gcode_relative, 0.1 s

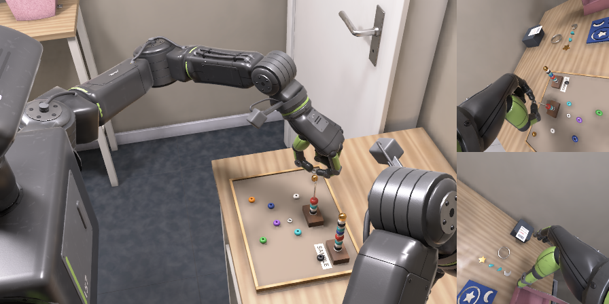R 573 -194 304, 0 0 -100, 100 0 0, 96, tips 15 -12 123, 21 106 124, 4 106 125, -13 107 122, -28 104 102. L 521 185 142, 0 0 -100, -76 65 0, 2, tips 17 -31 107, 19 -54 108, 7 -44 64, -10 -42 58, -22 -41 52. Base. Camera 271 -485 853, 9 73 -67, 98 -17 -5

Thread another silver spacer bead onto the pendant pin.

T2 G91 G1 X0.7 Y-0.8 Z-1.4 A0.0 B0.0 C0.0 S0.0
